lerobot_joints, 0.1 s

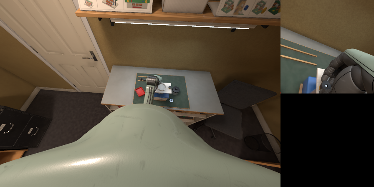R joints 9 6 115 -12 -85 17, 583 -106 176, 0 0 -100, 88 -48 0, 16, tips 21 39 147, 30 73 149, 7 74 149, -13 49 72. Torso joints 833. Camera 95 2 915, 47 2 -88, 4 -100 0
{"j1.pos": 9.2, "j2.pos": 5.6, "j3.pos": 114.6, "j4.pos": -11.9, "j5.pos": -85.0, "j6.pos": 16.9, "grip.pos": 14, "thumb_x.pos": 20.6, "thumb_y.pos": 38.9, "thumb_z.pos": 147.4, "index_x.pos": 30.2, "index_y.pos": 73.2, "index_z.pos": 149.4, "middle_x.pos": 7.4, "middle_y.pos": 74.3, "middle_z.pos": 149.1, "ring_x.pos": -13.5, "ring_y.pos": 49.3, "ring_z.pos": 72.1, "t1.pos": 833.4}

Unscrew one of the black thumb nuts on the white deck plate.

{"j1.pos": 14.5, "j2.pos": 5.7, "j3.pos": 114.6, "j4.pos": 1.4, "j5.pos": -83.4, "j6.pos": -2.4, "grip.pos": 1, "thumb_x.pos": 22.1, "thumb_y.pos": 58.1, "thumb_z.pos": 140.7, "index_x.pos": 28.5, "index_y.pos": 62.6, "index_z.pos": 146.0, "middle_x.pos": 7.3, "middle_y.pos": 63.8, "middle_z.pos": 144.8, "ring_x.pos": -13.5, "ring_y.pos": 50.0, "ring_z.pos": 70.0, "t1.pos": 833.5}
